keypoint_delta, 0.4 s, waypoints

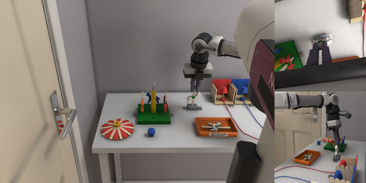R 246 474 888, 1 98 20, 100 -1 -3, 9. Camera 1383, -1 48 88, 100 2 0

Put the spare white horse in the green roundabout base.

R492447481504500501495500501
